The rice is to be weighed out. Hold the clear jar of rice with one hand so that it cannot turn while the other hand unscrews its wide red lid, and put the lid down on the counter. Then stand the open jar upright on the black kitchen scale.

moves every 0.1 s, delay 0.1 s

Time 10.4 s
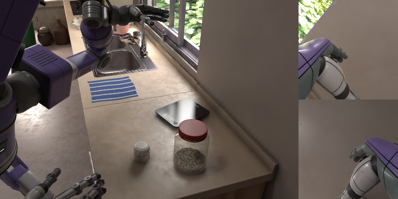C531 R463600343549500587583469454096t515488623i521606624m504606625r487607622e370664321 L510557478588517456455505411096t515512623i521394624m504394625r487393622e446609522

hold
Lt500501499i500498499
Lt500508497i500491496m500495498r500498499
Lt499515492i500485492m500486492r500491495
Lt501520487i500479486m500484489r500485490
Lt501517487i500482485m500485488r500483488
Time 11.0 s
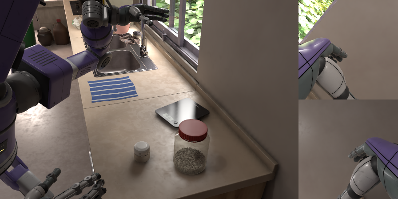C531 R463600343549500587583469454096t515488623i521606624m504606625r487607622e370664321 L510557478588517456455505411096t515519620i521389622m504388623r487390620e446609522

Lt500509491i500489489
Lm500492493r500492494
Lt499502497m500495496r500494495
Lt500501499
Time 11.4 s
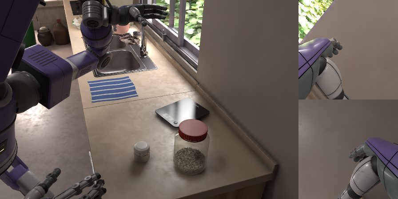C531 R463600343549500587583469454096t515488623i521606624m504606625r487607622e370664321 L510557478588517456455505411096t515535607i521371608m504373610r487373608e446609522

Rt500499499i500502499
Rt500492497i500509496m500505498r500503499
Rt500484491i500519489m500514492r500510495 L500500500
Rt500479486i500522485m500520486r500518489
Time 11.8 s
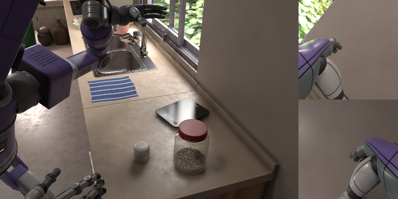C531 R463600343549500587583469454096t515484621i521609623m504609624r487608621e370664321 L510557478588517456455505411096t515536606i521371607m504370608r487369604e446609522

Rt498484487i500518486m500518486r500518487
Rt500491492i500509490m500511490r500511491
Rt500496496i500504495r500508493
Rr500504496
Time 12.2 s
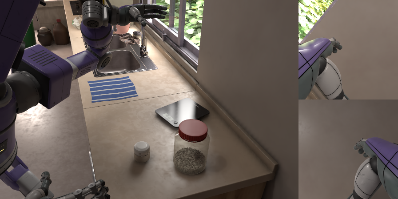C531 R463600343549500587583469454096t514465608i521629609m504629610r487627609e370664321 L510557478588517456455505411096t515536606i521371607m504370608r487369604e446609522

Rt500501500i500499501m500500501r500500499
R502498509500497502500t500507506i500493506m500494506r500491507 L504508500500503500500
R505496523499493505500t500512509i500487510m500489510r500488510 L509521499501509501500
R508494536497490507500t500511509m500489509r500493506 L515533499501514501500
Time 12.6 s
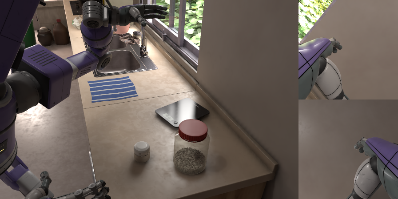C531 R463600344547501588584470455096t515466608i521628609m504629610r487627607e371664320 L510558478588517455453505412096t515536606i521371607m504370608r487369604e446611522

R509495544496488509500t501510506i500494503m500497501r500497502 L518540498501516501500
R508496547495488511500t500495497i500499501m500497501r500498501 L520544498501518502500
R506498547493489512500t500497497i500500501m500498501 L520545498501519502500
R504500546491490513500t500498498e537479494 L520546498501519501500e477532493
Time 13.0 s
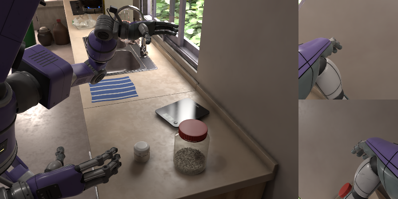C531 R466598362531511595594481472096t515476617i521617616m504620616r487619614e382657315 L517574476574520436434506425096t515536606i521370607m504370608r487369604e438629521

R503503544490492514500t500502501i500499501e538478497 L521546498501519501500e480523495
R502506539489495514500t500506504i500496502m500498501e535476498 L521545498501519502500
R501508535488498513500t501521508i500487505m500493502 L521545497501518502500
R500509530487500512500t500501501i500500499m500501500 L521545497501518501500
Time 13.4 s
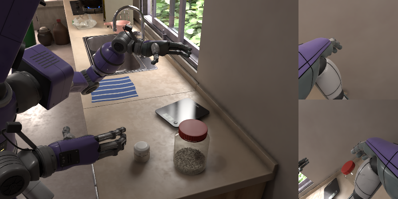C531 R467600382515529594599498485096t515475616i521617618m504617619r487618615e398647313 L525594474552523418415505447096t515536606i521370607m504370608r487369604e430640519

R500511525486502511500i500504498m500502499 L521545497501518501500
R500513521485504510500m500504499 L522546497501518502500
R501514515485506509500 L522544496501518502500
R502513509486508507500 L521544495501518502500
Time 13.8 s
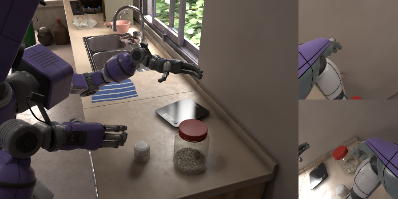C531 R468606393511550586598512481096t515478617i521616618m504617619r487618615e410636314 L534614472527525407404503473096t515536606i521370607m504370608r487369604e432642517

R502512505486510506500 L521546494502519502500
R503511501486511504500 L516543490502517501500
R504510497487512503500 L510540485501514501500
R504508493487513501500 L505534481501511501500
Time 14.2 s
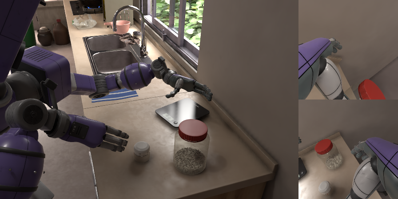C531 R469612395517568571592515464096t515477617i521617618m504617619r487618615e419627316 L541634469500527404400501501096t515536606i521370607m504370608r487369604e445642511

R505506491487513500500e509473499 L501526481501509500500
R505504488488514498500e505467495 L499517486501505500500
R505502485489514497500e503467496
R504500484489514496500e502469496
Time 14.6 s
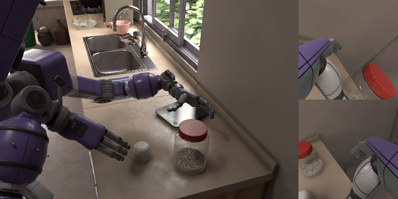C531 R472616390529580553583506444096t515477617i521617618m504617619r487618615e422615316 L542645461486527405401500514096t515536606i521370607m504370608r487369604e451644505

R505498482489514495500e501468497
R505495481491514494500e500470499
R504493481492513494500e499472500
R503494484493511494500e497471499 L500500500
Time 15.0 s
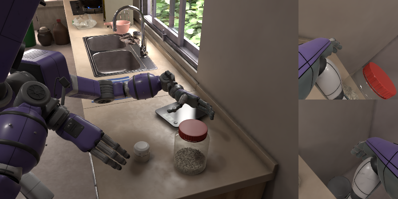C531 R474615381545583532569491428096t515477617i521617618m504617619r487618615e423602315 L542646461486527405401500514096t515536606i521370607m504370608r487369604e451644505

R503495487494509495500e497475499
R502496491496506497500e498483500
R500499497498502499500e499492500
hold
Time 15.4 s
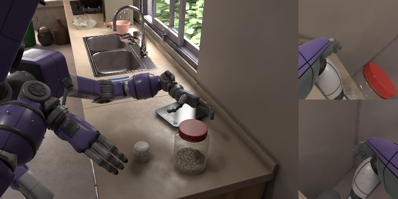C531 R476613375554582518557480421096t515477617i521617618m504617619r487618615e422592314 L542646461486527405401500514096t515536606i521370607m504370608r487369604e451644505

R500500500
hold
L499504492498500501500
L498510478495500501500
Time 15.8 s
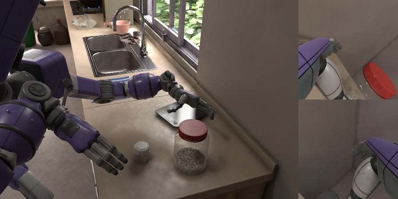C531 R476613375555582517557479421096t515477617i521617618m504617619r487618615e421591314 L542646461487527405401500514096t515536606i521370607m504370608r487369604e451644505

L496514469493500501500
L496516466492500501500
L496514470493500501500
L497509476495500500500
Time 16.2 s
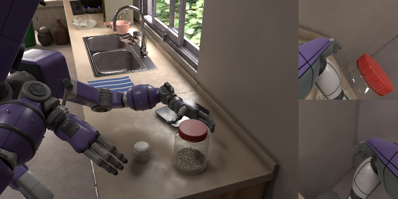C531 R476613375555582517557479421096t515477617i521617618m504617619r487618615e422591314 L540652448486517402401500514096t515536606i521370607m504370608r487369604e449652499

L497507480496500500500
L497505482
L498504485498500501500
L498503487
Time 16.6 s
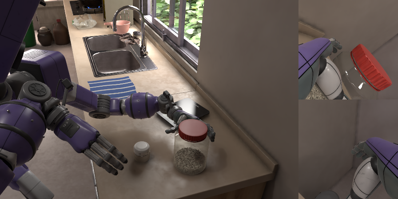C531 R476613375555582517557479421096t515477617i521617618m504617619r487618615e421591314 L539654439486512402401500514096t515536606i521370607m504370608r487369604e448657495

L499502491499500500500
hold
hold
Li500501501m500500501r500501501
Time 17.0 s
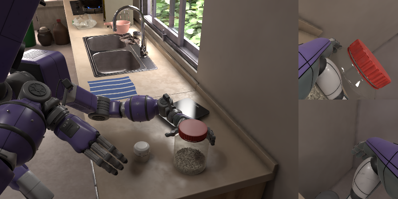C531 R476613375555582518557479421096t515477617i521617618m504617619r487618615e421591314 L538655436486511402401500514096t515536606i521370607m504370608r487369604e447658493

Lt500495505i500505505m500505505r500506505
hold
Li500506505m500506505r500506504
Lt500497502i500507505m500506504r500505504
Lt500497502i500507505m500506504r500505504
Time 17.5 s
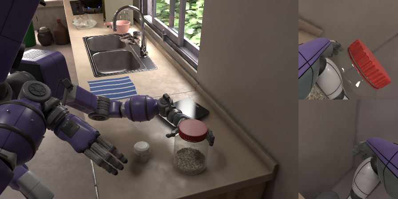C531 R476613375555582518557479421096t515477617i521617618m504617619r487618615e421591314 L538655436486511402401500514096t515532611i521377613m504376614r487376610e447658493

Lt500497502i500506504m500505504
Lt500497502i500501501m500504504r500505504
Lt500497502m500505504r500505503
Lm500506504r500505503
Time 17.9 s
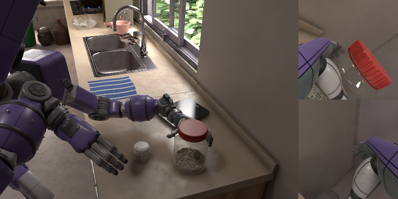C531 R476613375555582518557479421096t515477617i521617618m504617619r487618615e421591314 L538655436486511402401500514096t515528613i521381616m504381618r487380614e447658493

Lt500498502m500501500r500505503
Lt500497502m500500499r500504503
Lt500496503r500499500
Lt500495503r500499499
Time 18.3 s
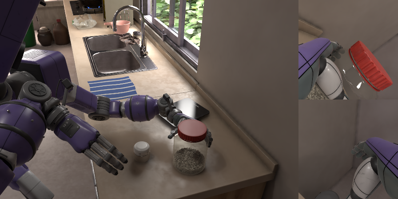C531 R476613375555582518557479421096t515477617i521617618m504617619r487618615e421591314 L538655436486511402401500514096t515525616i521381616m504383620r487385617e447658493

Lt500495503
hold
hold
Lt500498501
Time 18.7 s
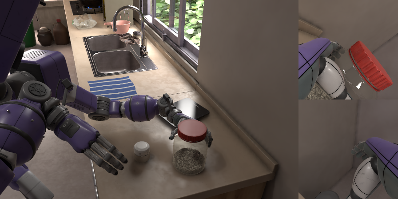C531 R476613375555582518557479421096t515477617i521617618m504617619r487618615e421591314 L538655436486511402401500514096t515519620i521381616m504383619r487384616e447658493

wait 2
Lt500495503
Lt500487503i500509504m500504501r500501501
Lt501465505i500520507m500511502r500504502
Lt502445500i499531508m500518503r500508503
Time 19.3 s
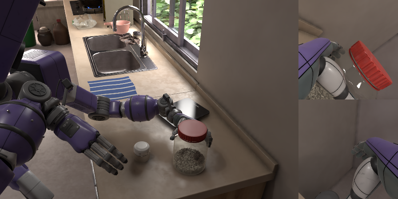C531 R476613375555582518557479421096t515477617i521617618m504617619r487618615e421591314 L538655436486511402401500514096t515515621i521383617m504383619r487384616e447658493

Lt502443498i499533507m500520503r500511503
Lt502446498
Lm500520503r501510503
Lr501509503
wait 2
R501500502500500501500 L498496498
R501501506499500504500e505492506 L494490497
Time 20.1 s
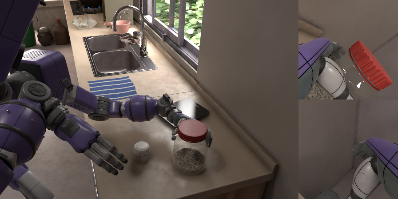C531 R476613375554582518557479421096t515477617i521617618m504617619r487618615e422591315 L538655436486511402401500514096t515512622i521384618m504384619r487385617e447658493

R502502510498500506500e507486511 L488486494500501500500e496498504
R502503513498500507500e509485514 L481486491500502500500t501444498m501520503e488500511
R503503514498500508500e509485516 L473491486
R503503515497500508500e508480518 L465495483499502500500
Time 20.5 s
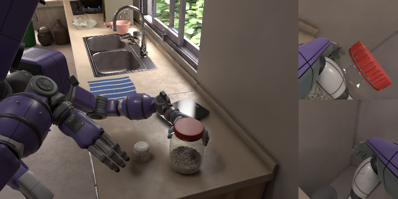C531 R476614379548586516559482421096t515477617i521617618m504617619r487618615e424587319 L533650434484511402401500516096t515512622i520384618m503384619r487385617e444658496

R503503516497500509500e507477519 L460498480499503500500
R503504516497500510500e507479521 L459499479500503500500
R503504516497500510500e506480522 L460499480500503500500
R503503517497499509500e505481522 L459500480499503500500
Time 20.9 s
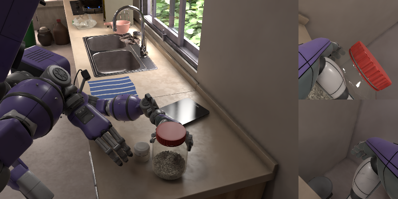C531 R477616385535593511561487422096t515477617i521617618m504617619r487618615e428578327 L516649425482511402402500519096t514512622i520384618m503384619r487385617e432660500

R503503517497499509500e505483523 L459500479499503500500
R504504517497500510500e504482525 L458499478500503500500
R504505517497500510500e504484526 L460499479500503500500
R504507517497500509500e504486527 L461499480500503500500
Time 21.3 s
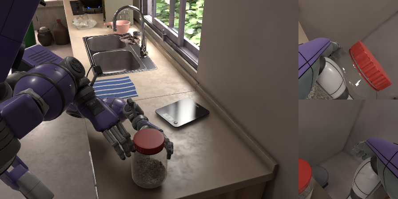C531 R479618393521597507562492422096t515477617i521617618m504617619r487618615e430570337 L498649416478511403402500522096t514512622i520384618m503384619r487385617e421661503

R504510517497500508500e505492525 L465501482500503500500
R503512515497500508500 L472504486499502500500
R503513514498500507500 L480507490499502500500
R503513512498500505500 L487510494
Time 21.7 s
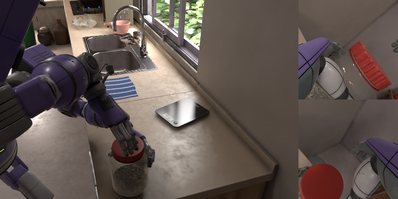C531 R480622400508600502563497422096t515477617i521617618m504617619r487618615e433567348 L483650409475511404403500525096t514512622i520384618m503384619r487385617e412661504

R502512510499499504500 L493510497
R502510509499500504500 L497508499
R501506506 L500505499i500531507
hold
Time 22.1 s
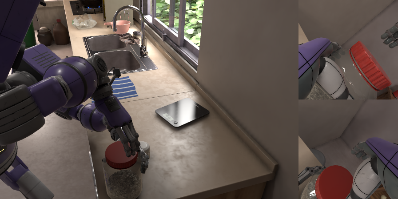C531 R481627405500600500563500422096t515477617i521617618m504617619r487618615e436570355 L479654407474510404403500526096t514512622i520384618m503384619r487385617e408663502

hold
hold
R500502500
R501512499
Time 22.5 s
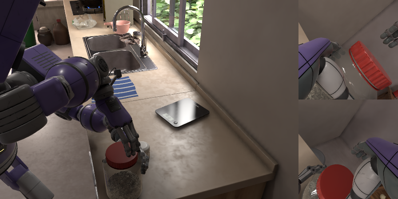C531 R481628405500600500563500422096t515477617i521617618m504617619r487618615e436570355 L479655407474510404404500526096t515512622i521384618m504384619r487385617e408663502

R501522498
R501524498
R500520500t500502501i500497502m500497502r500498502e505514498
R500516500t500506502i500497501m500498500r500495503e505514499
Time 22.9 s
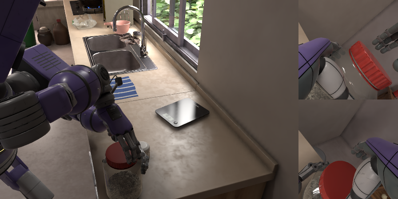C531 R481635404500600500563500422096t515477617i521617618m504617619r487618615e437574355 L479655407474510404404500526096t515512622i521384618m504384619r487385617e408663502

R500511500t501522507i500488504m500493502r500495503
R500506499t500503502i500497502m500497502
Rt500511503i500493502m500496501
Rt501529503i499484504m500491502
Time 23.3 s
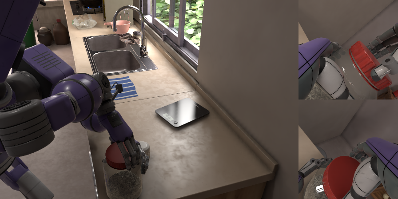C531 R481640404500600500563500423096t515490622i521608621m504612621r487613618e439578355 L479655407474510404404500526096t515512622i521384618m504384619r487385617e408663502

Rt500495499i500501501m500498503r500497502
Rt500487496i500506500m500500502r500496503
Rm500500502r500495503
Ri500502499m500496501r500494502
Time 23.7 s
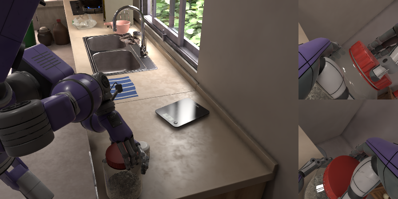C531 R481640404500600500563500422096t515488622i521608623m504609624r488611620e439578355 L479655407474510404404500526096t515512622i521384618m504384619r487385617e408663502

Rr500494501
Rm500496501r500495500 Lt501445498i500530507m501521503r500510503
Rm500494501r500495500
Rm500494500r500495500
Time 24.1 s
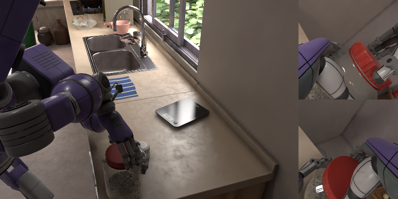C531 R481640404500600500563500422096t515481619i521610622m504605625r488603622e439578355 L479655407474510404404500526096t515512622i521384618m504384619r487385617e408663502

Rm500495500r500495500
Rt500508503i500495502m500498500r500501500
Rt500530506i500482505m500491501r500502500
R500500501t501551503i499470505m500484500
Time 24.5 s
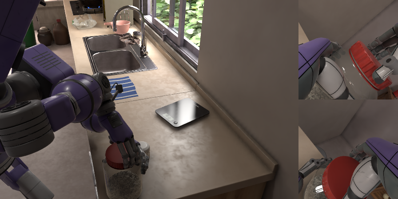C531 R481640404500600500563500422096t515485621i521607623m504600625r488599622e439578355 L479655407474510404404500526096t515512622i521384618m504384619r487385617e408663502

Rt502553497i499470503m500482500
Rt502552496i499471502m501476498r500499500
Rt503554495i499468503m501475498r500495500
hold
Rr500491501
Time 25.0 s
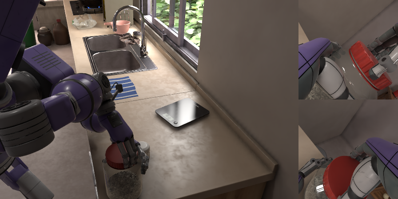C531 R481640405500600501563500422090t515494624i521599626m503600625r488599622e439578355 L479655407474510404404500526096t515512622i521384618m504384619r487385617e408663502

Rt502555494
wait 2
L499500498
R500501500499499500500 L498500495
R500501500499496500500 L498500493
